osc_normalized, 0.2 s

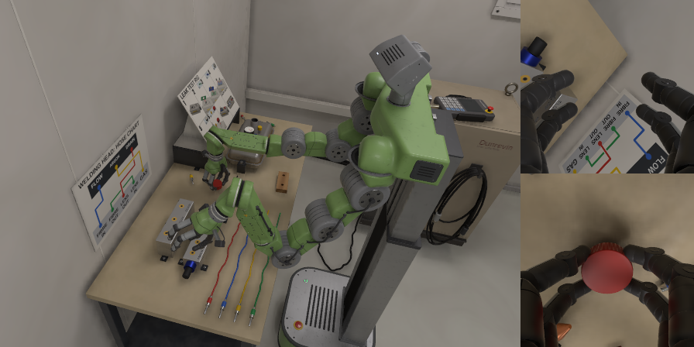R 633 -98 31, 0 0 -100, -50 -87 0, 29, tips 19 -22 145, 18 23 145, -18 23 145, -18 -23 145. L 562 395 250, 60 24 -76, 51 62 60, 64, tips 18 40 147, 18 -40 147, -18 -39 146, -18 39 146. Base. Camera 236 1013 1136, 14 -74 -66, -97 -24 7

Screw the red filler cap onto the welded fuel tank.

[-0.048, -0.101, 0.199, 0.000, -0.001, 0.007, 0.78, -0.002, -0.006, 0.006, 0.000, 0.007, 0.006, 0.000, 0.009, 0.006, 0.000, -0.009, 0.006, 0.000, 0.000, 0.000, 0.000, 0.000, 0.000, -0.02, 0.000, 0.000, 0.000, 0.000, 0.000, 0.000, 0.000, 0.000, 0.000, 0.000, 0.000, 0.000, 0.000, 0.000, 0.000]
